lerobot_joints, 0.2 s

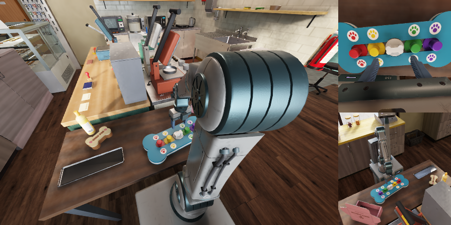R joints 12 -3 -6 131 0 51 -24, 364 -98 143, 0 0 -100, 11 -99 0, 70. Torso joints 586. Base. Camera -1 118 638, 66 -28 -69, -39 -92 0
{"j1.pos": 12.0, "j2.pos": -2.7, "j3.pos": -5.6, "j4.pos": 131.0, "j5.pos": -0.4, "j6.pos": 51.3, "j7.pos": -23.5, "grip.pos": 63, "t1.pos": 585.9, "forward.pos": 0.0, "left.pos": 0.0, "turn_left.pos": 0.0}

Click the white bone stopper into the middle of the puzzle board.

{"j1.pos": 12.0, "j2.pos": -3.8, "j3.pos": -5.6, "j4.pos": 129.6, "j5.pos": -0.5, "j6.pos": 54.0, "j7.pos": -23.4, "grip.pos": 63, "t1.pos": 585.9, "forward.pos": 0.0, "left.pos": 0.0, "turn_left.pos": 0.0}
